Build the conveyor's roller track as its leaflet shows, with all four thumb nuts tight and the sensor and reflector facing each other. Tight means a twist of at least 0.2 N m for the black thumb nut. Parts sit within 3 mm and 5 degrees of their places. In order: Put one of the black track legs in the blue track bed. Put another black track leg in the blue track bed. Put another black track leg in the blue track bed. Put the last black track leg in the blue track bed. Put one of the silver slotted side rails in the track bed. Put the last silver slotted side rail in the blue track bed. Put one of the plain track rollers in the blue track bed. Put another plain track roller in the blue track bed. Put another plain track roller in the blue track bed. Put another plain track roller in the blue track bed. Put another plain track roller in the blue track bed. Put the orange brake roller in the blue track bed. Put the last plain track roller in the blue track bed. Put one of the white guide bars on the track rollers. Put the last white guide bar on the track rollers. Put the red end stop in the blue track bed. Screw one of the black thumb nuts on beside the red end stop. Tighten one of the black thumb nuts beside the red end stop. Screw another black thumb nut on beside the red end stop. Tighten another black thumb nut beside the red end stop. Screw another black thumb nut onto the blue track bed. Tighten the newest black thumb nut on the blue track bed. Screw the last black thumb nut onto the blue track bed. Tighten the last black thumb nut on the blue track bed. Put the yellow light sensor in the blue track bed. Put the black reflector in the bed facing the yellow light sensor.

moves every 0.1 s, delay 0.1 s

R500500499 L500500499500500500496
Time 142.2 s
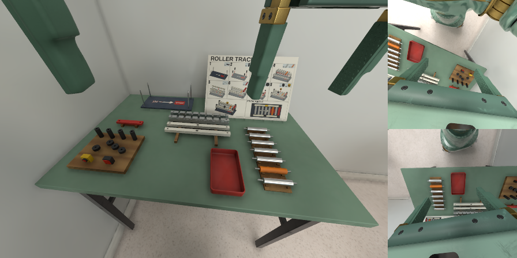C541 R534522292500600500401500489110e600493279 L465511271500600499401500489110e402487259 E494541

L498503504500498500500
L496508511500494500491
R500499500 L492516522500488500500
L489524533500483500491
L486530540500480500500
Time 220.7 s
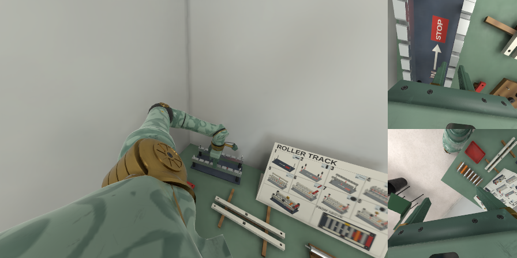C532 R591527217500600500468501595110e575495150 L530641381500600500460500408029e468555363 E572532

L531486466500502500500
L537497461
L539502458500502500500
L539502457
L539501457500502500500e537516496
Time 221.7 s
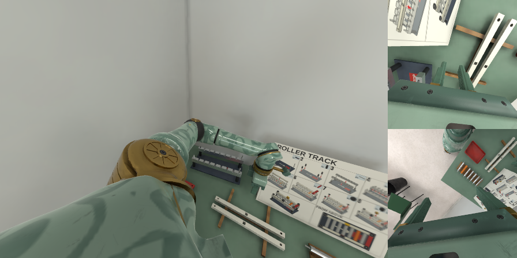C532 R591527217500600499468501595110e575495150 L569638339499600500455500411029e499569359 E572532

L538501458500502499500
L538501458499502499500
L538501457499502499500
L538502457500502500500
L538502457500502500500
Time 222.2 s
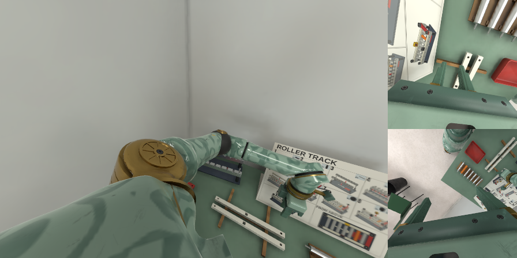C532 R591527217500600499468501595110e575495150 L590639317500600500452499412029e523574346 E572532

L539501457500502499503
L538502458500502499500
L536504459500502499500
L530514466
L522523476500501499500
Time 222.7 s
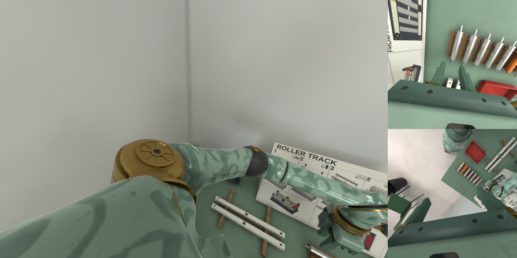C532 R591527217500600499468501595110e575495150 L611641295499600500449499414032e544575324 E572532

L511527488
L503523497
L500514501
L500505501
hold
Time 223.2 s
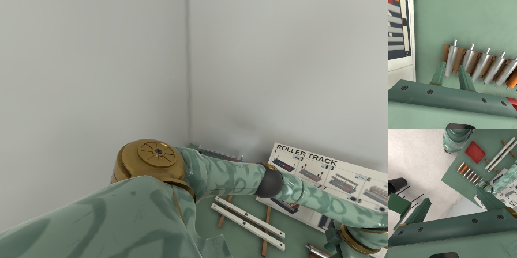C532 R591527217500600500468501595110e575495150 L615652290500600500448500414032e548579310 E572532

hold
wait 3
L499500501
hold
hold
hold
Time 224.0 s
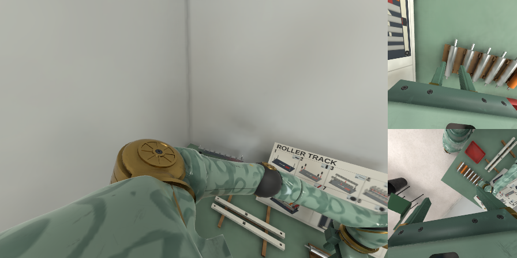C532 R591527217500600500468500595110e575495150 L615652290500600500448500414032e548579310 E572532

L501507501
L502514502
L502517502
L501515501
L500509500
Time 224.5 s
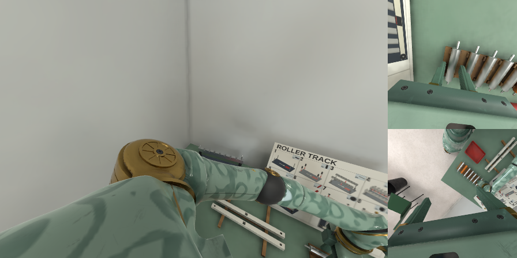C532 R591527217500600500468500595110e575495150 L616658291500600500448499414032e549580307 E572532

L499503500
hold
hold
hold
L500500500501500500468
hold
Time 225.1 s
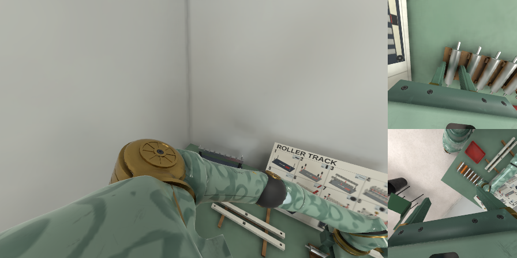C532 R591527217500600500468500595110e575495150 L616659291500600500448500414032e549581305 E572532

L500499500500500500500
hold
hold
hold
L500490499
L498479501
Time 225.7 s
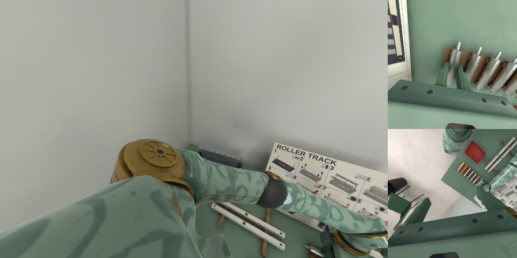C532 R591527217500600500468500595110e575495150 L616660291500600500448500414019e549581305 E572532

L489471510500496500500
L478469520500491500500
L468475529499486500500
L461484535499483501500
L457489537499482501500
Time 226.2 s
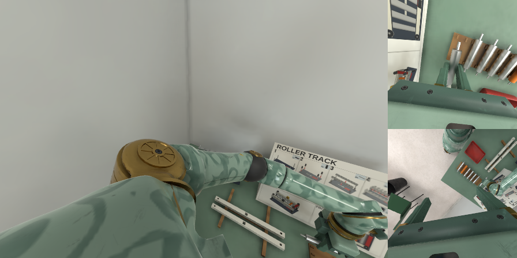C532 R591527217500600500468500595110e575495150 L608647298501600500459501409019e542578325 E572532

L457490537500482501500
L457489538500482501500
L457490538499482501500
L457490538499482501500
L457490538500482501500
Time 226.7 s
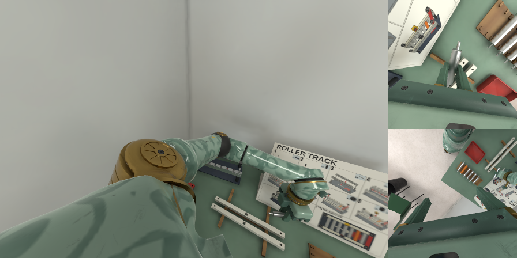C532 R591527217500600500468500595110e575495150 L585641318501600500490500400019e520576347 E572532

L457489538500482501500
L457490537500482501500
L457490538500482501500
L457490538500482501500
L457489538499482501500
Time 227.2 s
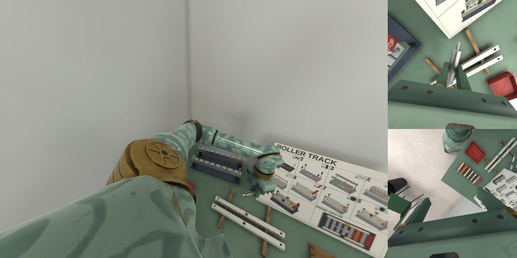C532 R591527217500600500468500595110e575495150 L563636337500600500523500403019e495569360 E572532

L458490538500482501500
L459491539500482500500
L459492539500483500500
L461493541500483500500
L463495543500482501500
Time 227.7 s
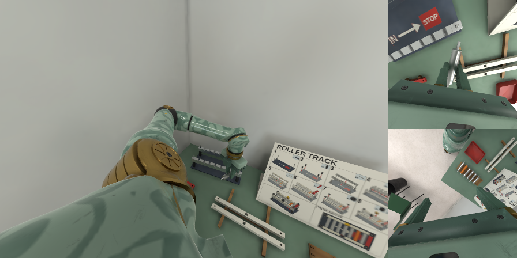C532 R591527217500600500468500595110e575495150 L540631358500600500554500416019e471556363 E572532

L465497544500482501500
L467500546500482500500
L470503548500483500500
L473505550501483500500
L476506550501483500500
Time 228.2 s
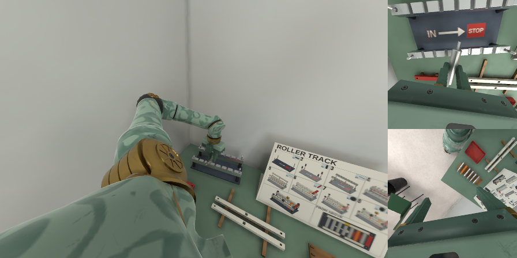C532 R591527217500600500468500595110e575495150 L522630382500600499578499438019e460545362 E572532

L478509548501484500500
L483514537500487501500
L489517524501492501500
L495514511501496500500
L498508503
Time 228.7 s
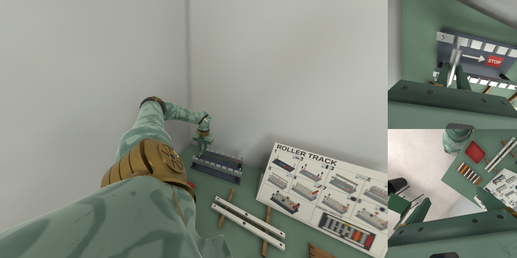C532 R591527217500600500468500595110e575495150 L512636404500600500591500460019e463549362 E572532

hold
hold
hold
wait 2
L501499499
hold
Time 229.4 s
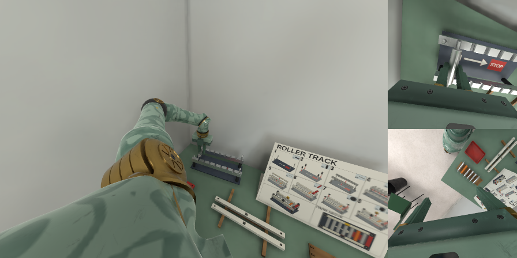C532 R591527217500600500468500595110e575495150 L511638405500600500592500461019e463550362 E572532

hold
hold
L499504499
L499508498500501500500
L500510498
L500509499
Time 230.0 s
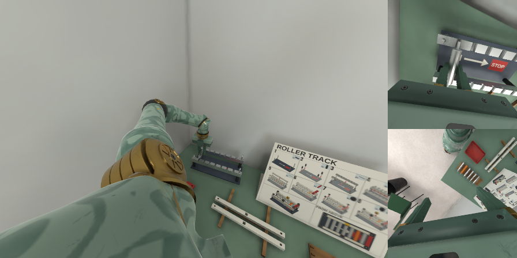C532 R591527217500600500468500595110e575495150 L511640404500600500592500460019e464551362 E572532

L500509500
L499507500
L499504500
L500501500
hold
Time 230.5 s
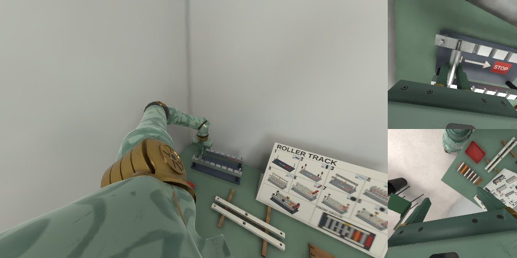C532 R591527217500600500468500595110e575495150 L511644404500600500592500460019e465553362 E572532

hold
L500500499499500500510
L500500499499500500506
L500500500500500500500
hold
hold
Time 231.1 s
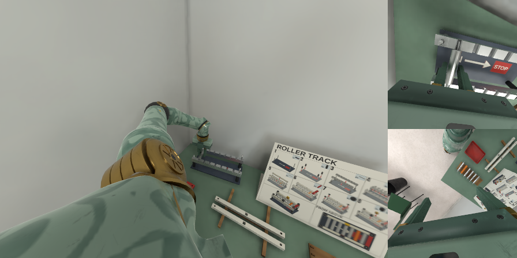C532 R591527217500600500468500595110e575495150 L511644404500600500592500460025e465553362 E572532

hold
L499490500
L501480497500498500500
L509476484500491500500
L517480468500482500500
L523490457500475500500
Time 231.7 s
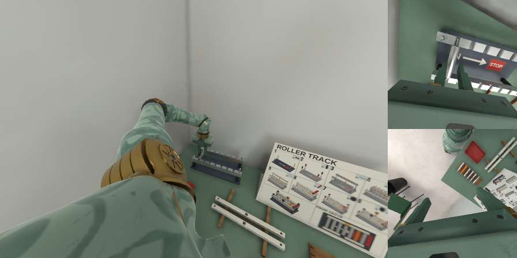C532 R591527217500600500468501595110e575495150 L513638401500600500594500465025e463549362 E572532

L527499452500471500500
L529504450499470500500
L528504449499470500500
L528504449499470500500
L528504449499470500500
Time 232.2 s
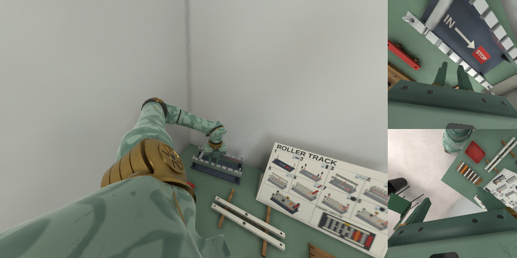C532 R591527217500600499468501595110e575495150 L527637376500600500599500516025e464550362 E572532

L529504449500471500500
L530504450500472500500e526522500
L531504451499474500500
L532504452499477500500
L533505452500480500500
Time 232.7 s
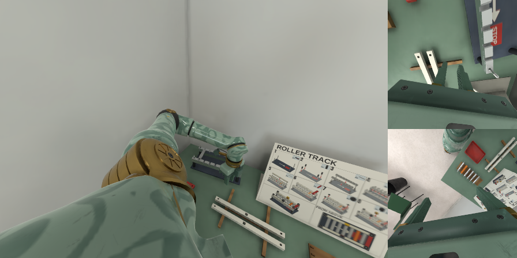C532 R591527217500600500468501595110e575495150 L543639350499600500578500563025e476562363 E572532

L535504453500483499500
L536503455500486499500
L537504456500489500503
L539504457500493500500
L540504459500496500500
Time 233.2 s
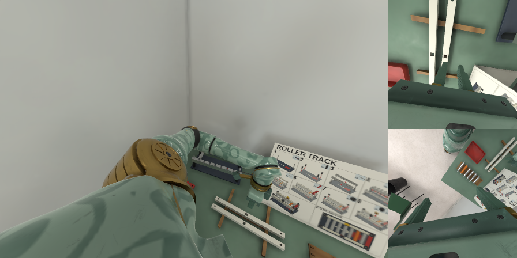C532 R591527217500600500468501595110e575495150 L562642325500600500556500583027e498577356 E572532

L541503460500498500500
L542503460
L542503460
L542503461499500499503
L542504461
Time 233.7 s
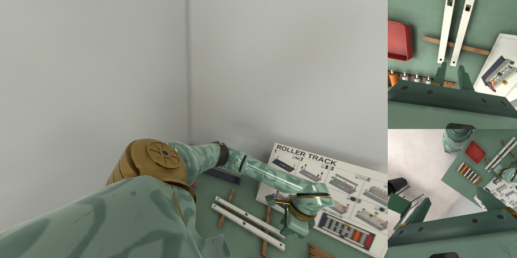C532 R591527217500600499468501595110e575495150 L585644304499600500552500585028e524584340 E572532

L542504461500500499500e540496458
L541505461e539489456
L538507465e533489455
L525513478
L510517491
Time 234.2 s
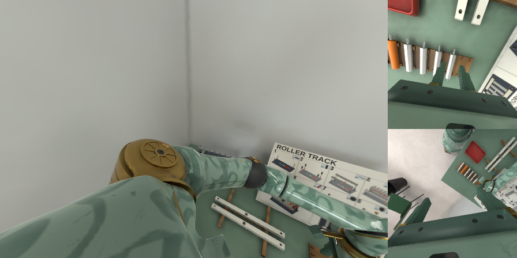C532 R591527217500600500468501595110e575495150 L607647284499600500552500585031e544581316 E572532

L502513499
L500505501
hold
hold
L500507501
